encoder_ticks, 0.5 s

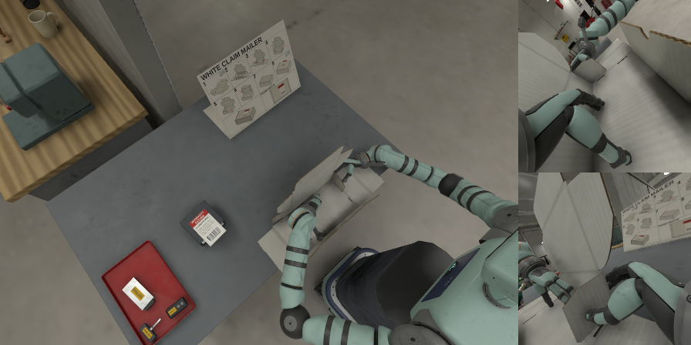R joints 37 32 -22 88 116 -49 20, 554 -60 842, -22 92 -31, 96 27 13, 49, tips 13 9 104, 18 72 105, 4 69 105. L joints 59 48 -45 98 100 -72 -4, 524 91 813, 1 -3 -100, -28 96 -3, 81, tips 13 9 102, 18 -89 104, 4 -89 105. Torso joints 175. Base. Camera 462 416 1887, 27 -24 -93, -65 -76 0
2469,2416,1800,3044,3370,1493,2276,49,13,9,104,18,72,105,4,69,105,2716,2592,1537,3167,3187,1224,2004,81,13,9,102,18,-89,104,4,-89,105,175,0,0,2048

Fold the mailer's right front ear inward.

2456,2444,1837,3025,3436,1441,2249,49,13,8,104,18,70,105,4,70,105,2712,2584,1528,3155,3183,1221,1998,71,16,6,103,18,-89,104,6,-81,107,174,0,0,2048
